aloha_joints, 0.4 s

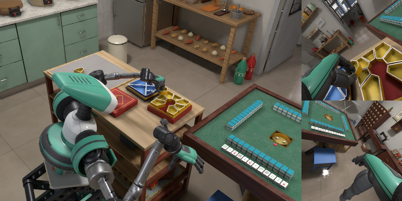R joints 128 95 -59 112 -93 108 -148, 393 -458 259, 1 1 -100, 94 -33 1, 96, tips 15 -12 123, 21 106 124, 4 106 125, -13 107 122, -28 104 102. L joints 100 49 -65 102 43 -95 67, 649 248 123, 18 9 -98, -88 -43 -20, 0, tips 15 -38 124, 23 -51 125, 6 -52 125, -10 -42 56, -22 -42 51. Torso joints 127. Base. Camera -144 -1143 1194, 38 72 -58, 90 -43 6
[1.747, 0.857, -1.129, 1.785, 0.744, -1.659, 1.165, 0.00, 0.015, -0.038, 0.124, 0.023, -0.051, 0.125, 0.006, -0.052, 0.125, -0.010, -0.042, 0.056, -0.022, -0.042, 0.051, 2.232, 1.653, -1.033, 1.961, -1.632, 1.880, -2.589, 1.00, 0.015, -0.012, 0.123, 0.021, 0.106, 0.124, 0.004, 0.106, 0.125, -0.013, 0.107, 0.122, -0.028, 0.104, 0.102, 0.127, 0.000, 0.000, 0.000]

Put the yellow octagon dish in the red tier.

[1.755, 0.649, -1.189, 1.684, 0.666, -1.685, 1.244, 0.00, 0.016, -0.051, 0.119, 0.021, -0.045, 0.123, 0.005, -0.045, 0.121, -0.010, -0.042, 0.056, -0.021, -0.041, 0.052, 2.231, 1.655, -1.034, 1.963, -1.631, 1.879, -2.588, 1.00, 0.015, -0.012, 0.123, 0.021, 0.106, 0.124, 0.004, 0.106, 0.125, -0.013, 0.107, 0.122, -0.028, 0.104, 0.102, 0.127, 0.000, 0.000, 0.000]
